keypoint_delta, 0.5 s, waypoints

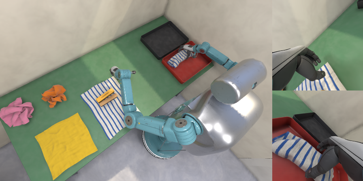R 564 1080 841, 0 100 1, -62 0 78, 83, tips 15 -2 125, 21 96 125, 4 95 126. L -18 1037 557, 0 100 0, 62 0 -78, 30, tips 15 -24 124, 21 -69 125, 4 -69 125. Base. Camera 1939, 12 91 39, 99 -13 0

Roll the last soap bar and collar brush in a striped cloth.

R471436483502501497496501504t500500500i500500500m500501500 L500500500497500504503500496t500500500i500500500m500500500 B500500500
